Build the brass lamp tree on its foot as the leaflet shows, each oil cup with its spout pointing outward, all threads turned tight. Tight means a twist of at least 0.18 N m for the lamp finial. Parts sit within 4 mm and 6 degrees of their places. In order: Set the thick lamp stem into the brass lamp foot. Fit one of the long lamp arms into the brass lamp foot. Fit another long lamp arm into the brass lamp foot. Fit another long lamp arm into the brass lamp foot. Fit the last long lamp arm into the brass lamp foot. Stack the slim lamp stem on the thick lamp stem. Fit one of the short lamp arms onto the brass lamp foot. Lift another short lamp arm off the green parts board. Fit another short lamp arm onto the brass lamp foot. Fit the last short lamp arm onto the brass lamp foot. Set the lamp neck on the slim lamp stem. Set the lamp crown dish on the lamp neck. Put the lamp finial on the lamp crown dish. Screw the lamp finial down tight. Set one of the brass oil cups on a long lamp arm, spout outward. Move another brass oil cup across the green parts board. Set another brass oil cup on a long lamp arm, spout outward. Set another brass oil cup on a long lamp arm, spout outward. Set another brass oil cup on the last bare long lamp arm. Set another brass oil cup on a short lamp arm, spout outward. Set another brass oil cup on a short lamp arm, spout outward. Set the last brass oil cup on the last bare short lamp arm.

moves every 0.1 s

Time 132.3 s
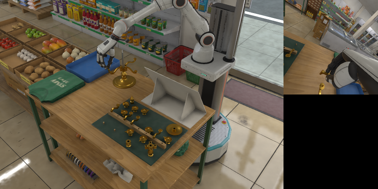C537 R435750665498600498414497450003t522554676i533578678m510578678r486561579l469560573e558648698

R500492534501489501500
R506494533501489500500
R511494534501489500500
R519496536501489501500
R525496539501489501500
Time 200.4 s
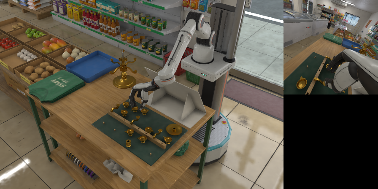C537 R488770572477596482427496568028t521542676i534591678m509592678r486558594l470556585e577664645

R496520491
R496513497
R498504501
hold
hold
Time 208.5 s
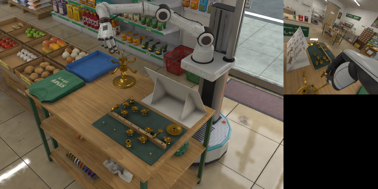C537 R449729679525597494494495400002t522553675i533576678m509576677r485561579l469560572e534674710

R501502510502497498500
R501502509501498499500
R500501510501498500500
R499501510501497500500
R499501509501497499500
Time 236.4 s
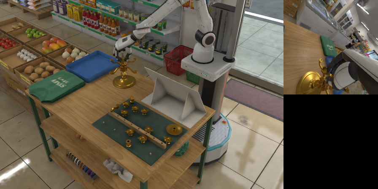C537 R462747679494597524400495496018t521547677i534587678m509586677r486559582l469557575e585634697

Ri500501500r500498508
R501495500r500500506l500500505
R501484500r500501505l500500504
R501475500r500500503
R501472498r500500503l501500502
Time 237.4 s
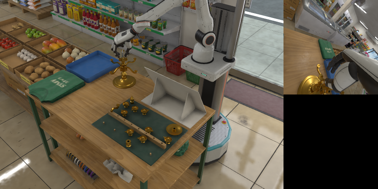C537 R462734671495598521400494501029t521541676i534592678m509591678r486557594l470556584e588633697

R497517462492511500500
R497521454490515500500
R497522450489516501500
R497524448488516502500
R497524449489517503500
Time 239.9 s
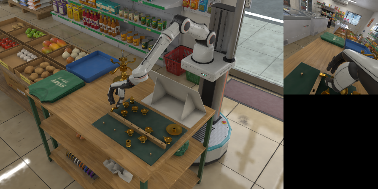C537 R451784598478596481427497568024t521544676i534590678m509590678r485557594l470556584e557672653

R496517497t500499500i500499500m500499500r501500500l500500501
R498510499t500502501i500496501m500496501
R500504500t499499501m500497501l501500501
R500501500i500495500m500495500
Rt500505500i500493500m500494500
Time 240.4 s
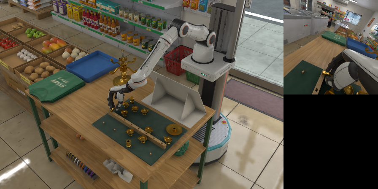C537 R450790597478596481427497568014t521548676i534584678m509584678r486557593l470556585e556676651

Ri500494499m500495500
Rt500504500i500494500m500495500
Rt500504500i500499500m500494500
Rt500503499i499498499m500498499
R501499501t501512496i498493497m500495497r499501498l500500498
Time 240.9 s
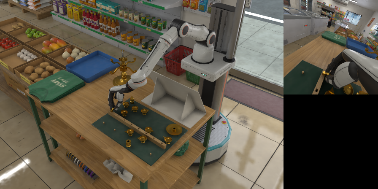C537 R450789597478596481427497568005t521552677i534579679m509578679r486557593l470556585e555676651

Rt502521492i497488495m499491494r499500496l500500496
Rt502525490i498487495m499488493r500500496l501500496
Rt502518493i498490496m499490495r500500496l501501496
Rt501515495i498491497m499492496r500501496l501501496
Rr500501496
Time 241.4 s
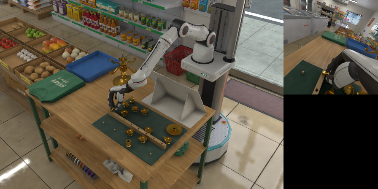C537 R450790597478596481427497568002t522554676i533578678m509578678r486557587l470557579e555676651

R501498501t502519493i498490496m499490495r500501496l500501497
R501494501t502522492i498488496m500489495r500501496l500501497
R501489501t502523491i498488495r499501496l500501497
R501484502t502522492r499501496l500501497
R500483502t501516495i498492497m499492496l500501497
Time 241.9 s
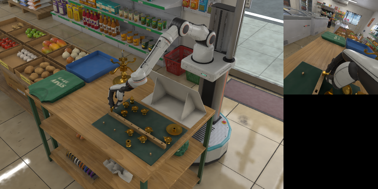C537 R450786597478596481427497568002t522554676i534577678m510578678r486558581l469558574e556674652

R493481506500498500500t501517494i498492497r500502498l500501498
R484479511500496500500t502520493i498491496m499490495
R473476519500489500500t502522492i498489496m499489495r500502499
R463473524499481500500t503524491m499488494
R463475526499477500500i497489496
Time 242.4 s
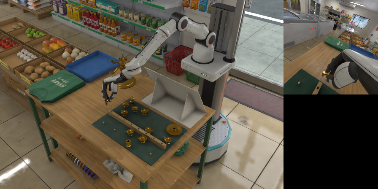C537 R439775604482596478417497555002t521554676i534577678m509578678r486560579l469559572e554668661

R471479523499476500500
R479482520499477501500
R483483521499479501500
R489486520499483501500
R492487519499486501500
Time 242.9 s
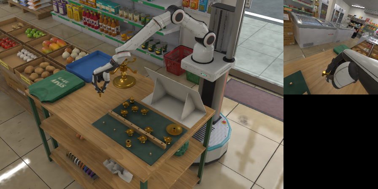C537 R428766615493596473402497518002t522554676i533578678m510578678r486561579l469559572e550663674

R495489517499487501500
R496489517500487501500
R498491517500487500500
R499491517499487500500
R499491516499487500500
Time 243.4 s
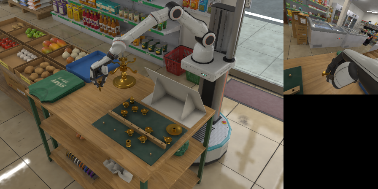C537 R426762624499596472400497494002t522554676i533578678m510578678r486561579l469559572e549660682

R500490518499486500500
R502490519499485500500
R503490521499485500500
R504489523500482500500
R506488528500478500500
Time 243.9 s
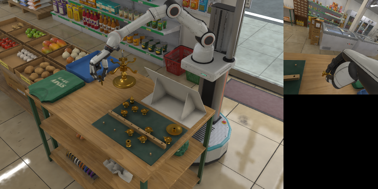C537 R427757635506596474406497465002t522554676i533578678m510578678r486561579l469559572e546660690

R508486532499475500500
R511485536499471499500
R513485539500468499500
R516487541500467499500
R517487539500467499500
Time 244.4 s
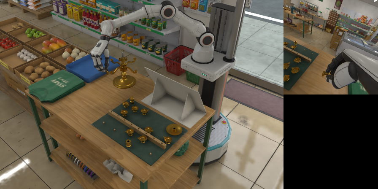C537 R433750655518597482438496422002t522554676i533578678m510578678r486561579l469559572e539666702

R517487537500469498500
R517488536500470498500
R516490531500475497500
R515491527501480497500
R515492525501483498500
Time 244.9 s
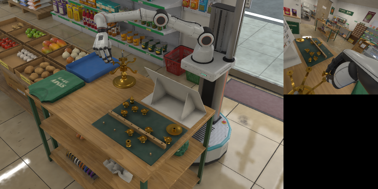C537 R441744674524597493483497402002t522554676i533578678m510578678r486561579l469559572e530684708

R516492526501484498500
R519491531501486497500
R520491534501489497500
R518495528
R514502516501498498500
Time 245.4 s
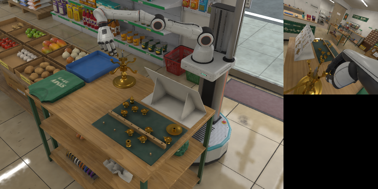C537 R447740690525597498505497400002t522554676i533578678m510578678r486561579l469559572e527691714

R510502506
R505500502
hold
hold
hold
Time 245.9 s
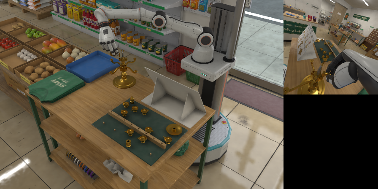C537 R449741692526597499505497400002t522554676i533578678m510578678r486561579l469559572e529688714

hold
R503499499
hold
hold
hold
hold
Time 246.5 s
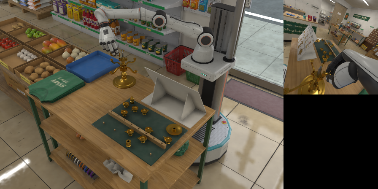C537 R450741691526596499505498400002t522554676i533578678m510578678r486561579l469559572e529687714

R502498500501501501500
R501499500501502501500
R501500500501501501500
R501503500
R502502500
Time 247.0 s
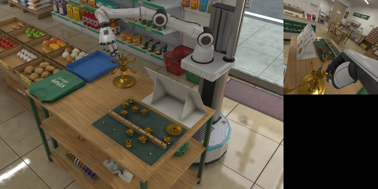C537 R450742691525597500504499400002t522554676i533578678m510578678r486561579l469559572e530684714

R502502500
R501501500
R501502500
R502501500t502522492
R502501500
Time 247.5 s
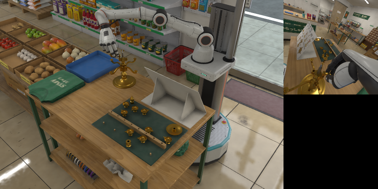C537 R450743691525597500504499400002t522554676i533578678m510578678r486561579l469559572e530684714

hold
hold
hold
R502500500500500501500
R503502500500501502500
R503503500500501503500
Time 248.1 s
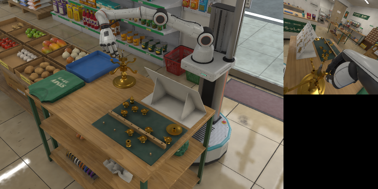C537 R450744691524597500503499400002t521554676i533578678m510578678r486561579l469559572e531681714

R503503501
R502503501499500502500
R502503500499500502500
R502503500500500500500
R500502500501500497500
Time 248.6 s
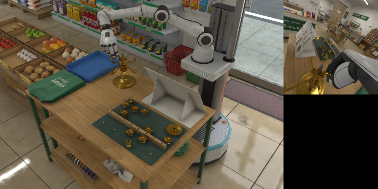C537 R450746691522598499503498400002t521554676i533578678m509578678r486561579l469559572e533678714

R499503500501500496500
hold
hold
hold
R502500500
hold
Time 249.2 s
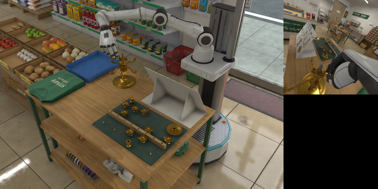C537 R449747692525597500503499400002t521554676i533577678m510578678r486561579l469559572e530683714

hold
R501499500
hold
R502499500
hold
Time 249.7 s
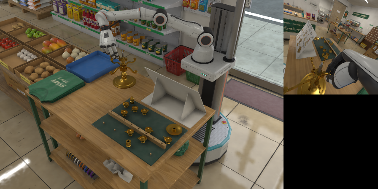C537 R450747692525597500503499400002t521554676i533577678m510578678r486561579l469559572e530684714

hold
R501499500
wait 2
Rt502516494i499493497m499491495
Rt500505499i500498499m500497499
Rt500499500i500501500m500501500
